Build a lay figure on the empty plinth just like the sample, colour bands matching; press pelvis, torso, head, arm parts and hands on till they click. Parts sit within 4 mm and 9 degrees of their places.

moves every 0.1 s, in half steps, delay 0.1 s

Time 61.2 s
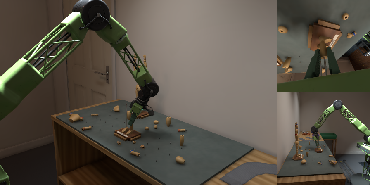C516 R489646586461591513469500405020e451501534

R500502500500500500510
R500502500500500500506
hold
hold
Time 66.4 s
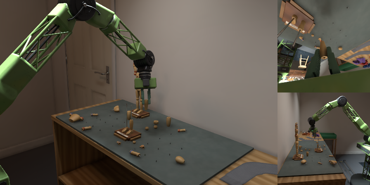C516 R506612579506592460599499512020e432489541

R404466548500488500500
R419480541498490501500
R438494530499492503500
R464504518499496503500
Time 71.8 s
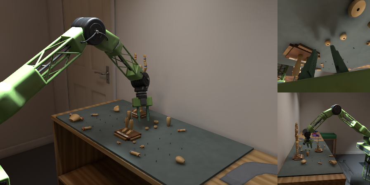C516 R512652604508592461598500521040e445521564

R518512483
R504504492
hold
hold
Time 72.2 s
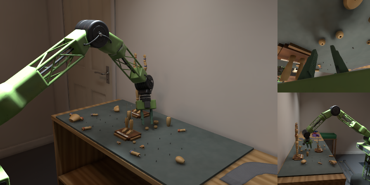C516 R515653602508592461598500521040e447522563

hold
R500512500
R500524500498502501489
R500534500
R499536503500500500500
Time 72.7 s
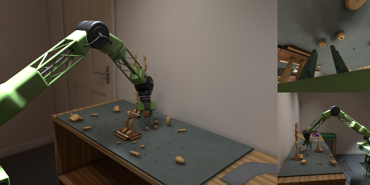C516 R515657602508591460598500520035e448525565

R498526501
R500516500500500500471
hold
R500502500
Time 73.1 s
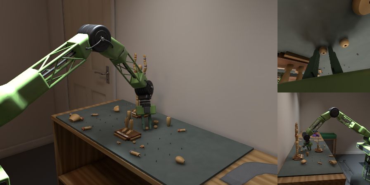C516 R515662602508591460598500520021e449527566

hold
hold
R500494500
R500484500
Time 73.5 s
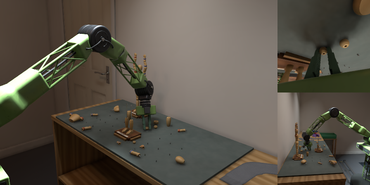C516 R515661602508591460598500520020e449527566

R500464500502500499500
R498444501503500498500
R494418499502500496500
R488402496504502495500
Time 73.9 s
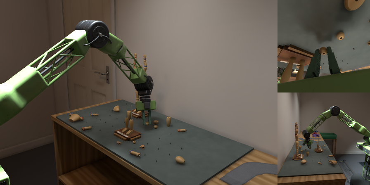C516 R514650602509592461598498520020e445519562

R479392490504502495500
R468390485505502497500
R453396481502500499500
R440406473
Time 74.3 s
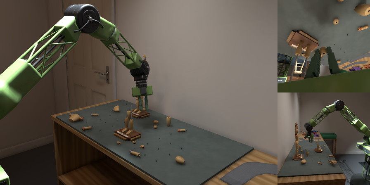C516 R507627599512593464598495519020e434501554

R427426467497498502500
R422448463496498505500
R427470467495498506500
R442488472495498506500
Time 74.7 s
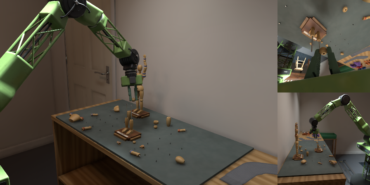C516 R491614592511592463598497521020e423487547

R464502483495500506500
R482508491
R493508497498500501500
hold
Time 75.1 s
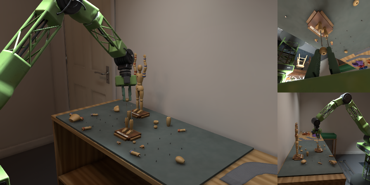C516 R486615589509591460598500521020e421485547

hold
hold
R500502500
R500506500
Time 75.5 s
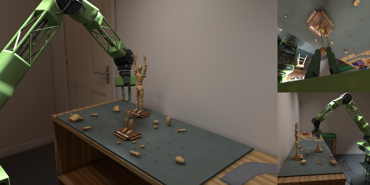C516 R486615589509591460598500521020e421485547

R500510500
R498512501
R498512501
R500510500
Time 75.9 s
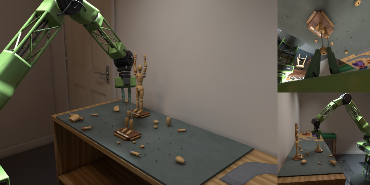C516 R486618589509591460598500521020e421486548

R502508499
hold
hold
hold
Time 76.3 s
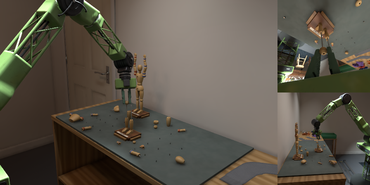C516 R486619589509591460598500521020e422487548

R500514500
R500532500
R500554500
R500568500
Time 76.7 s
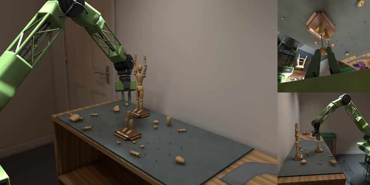C516 R486625589509591460598500521020e424490550

R500570500
R498560501
R498538501
R500520500
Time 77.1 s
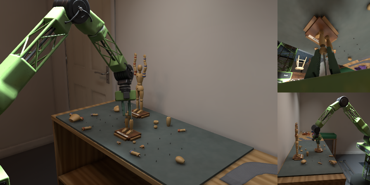C516 R486638589509591460598500521020e428496555

hold
hold
hold
R500502500500500500510
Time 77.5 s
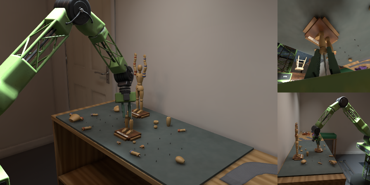C516 R486638589509591460598500521020e428496555

R500502500500500500507
hold
hold
R500498500
R499494503
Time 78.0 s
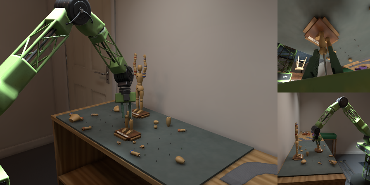C516 R486639589509591460598500521027e428496555

R498488508
R494482519500498500500
R488480532500496500500
R490482553500494500500
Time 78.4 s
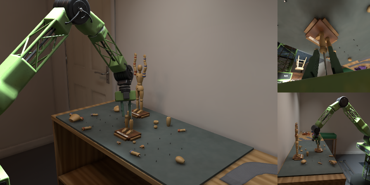C516 R485636592509591460598500522027e426496556

R499490570500492500513
R521508580500492500500
R541522581502492499500
R568534565503496498500
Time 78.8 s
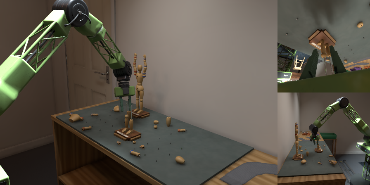C516 R487635607511591461596500527040e426504564

R587540547502502496500
R602544522502504499500
R607546505502506499500
R604540482500506500500
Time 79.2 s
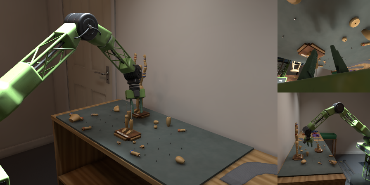C516 R506644616511592462596499526040e439520569

R595540469500508500500
R576534463500506500500
R556524465498504501500
R532518476498504501500
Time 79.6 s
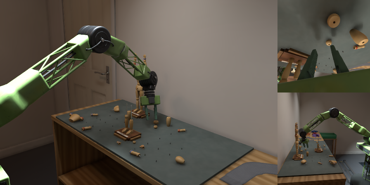C516 R524651610509592461598500522040e451531566

R517512489
R505506494
hold
hold
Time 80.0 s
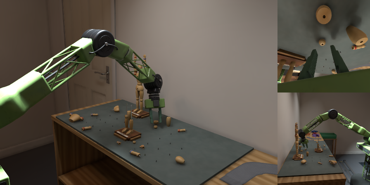C516 R528654607508591460598500520040e453532565

hold
R498510501
R498522501500500500489
R500534500
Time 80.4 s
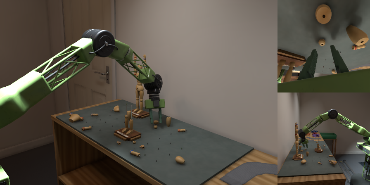C516 R527655607508591460598500520040e453533566

R500538500
R500528500
R500514500499500498470
R500504500
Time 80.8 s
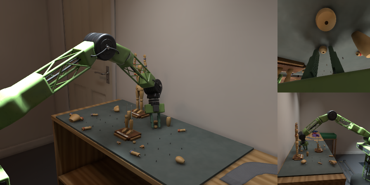C516 R527661607508591460598500520027e455537567

hold
hold
R500500500
R500494500
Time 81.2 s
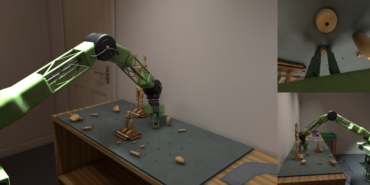C516 R527662607508591460598500520019e454537567

R497482499503504501500
R493464497506516498500
R487448492509532496500
R474432486514552495500
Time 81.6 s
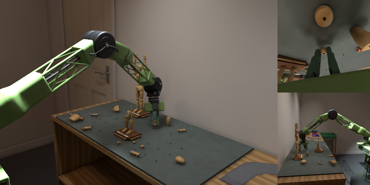C516 R526655607505593463600497508019e453531564

R459422479518570495500
R449418474519584497500
R444420471516592499500
R441424467512594504500
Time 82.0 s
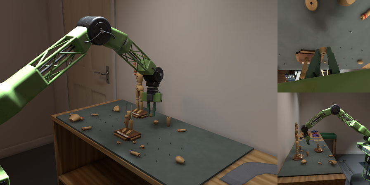C516 R516638601491597476587496450019e449513552

R436424466510594508500
R435426465507596510500
R435430465505596514500
R435438465501592516500
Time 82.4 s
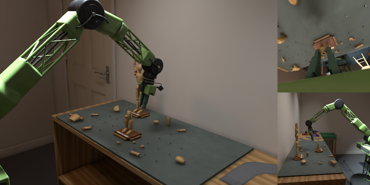C516 R502622594474597495533504406019e443496538

R436446463499588520500
R444464468496576519500
R458482473495558518500
R474498486495536513500
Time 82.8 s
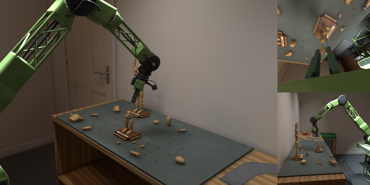C516 R490614587464593510478502403019e439486527

R486504493497518509500
R496506498498508504500
R499504498500502500500
R500500500
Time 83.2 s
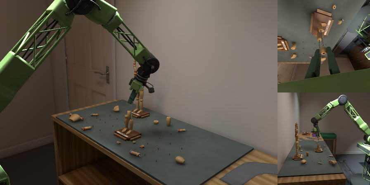C516 R489615586461591512469500405019e439485526

hold
hold
R500504500
R500510500
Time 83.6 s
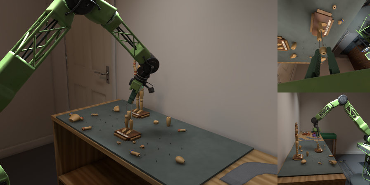C516 R489615586461591512469500405019e439486526

R500512500
R500510500
R500510500
R500510500
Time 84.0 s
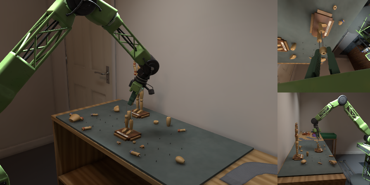C516 R489618586461591512470500405019e440487527

R500506500
hold
hold
R500514500
R500532500
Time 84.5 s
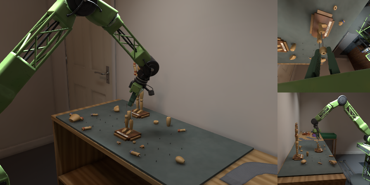C516 R489619586461591512469500405019e441487527

R500556500
R500570500
R500570500
R500558500
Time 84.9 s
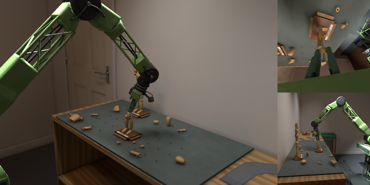C516 R489631586461591512469500405019e446494531

R500538500
R500520500
hold
R500502500
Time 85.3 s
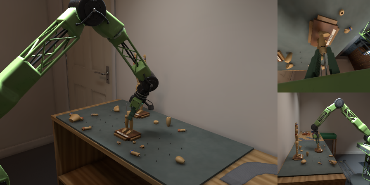C516 R489638586461591512469500405019e448496533

hold
hold
R500502500500500500510
R500502500500500500508
hold
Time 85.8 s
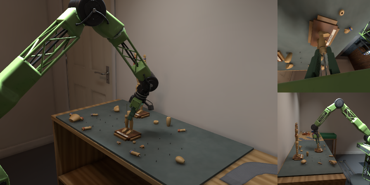C516 R489638586461591512469500405025e448497533

hold
R503496501
R504490499
R507484496499502503500
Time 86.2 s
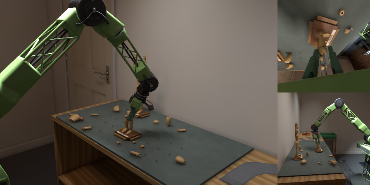C516 R489638586461591512469500405027e448496532

R509478492498504504500
R519478497496508505500
R534480508494514509500
R560492527494516509519
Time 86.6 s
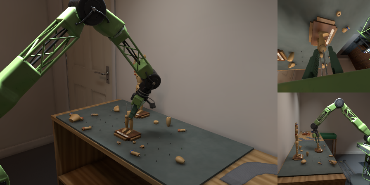C516 R492633585459590512465497406027e450497531

R582504546493518507500
R593512558495518506500
R598518562496518505500
R598520566497516502500
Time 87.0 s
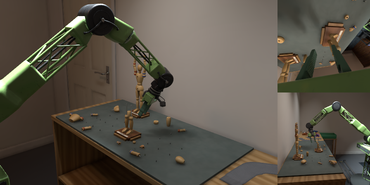C516 R510634595456589513454490412046e461513536

R598520569499514498500
R594522571504510495500
R593524570508506490500
R584526564508504487500
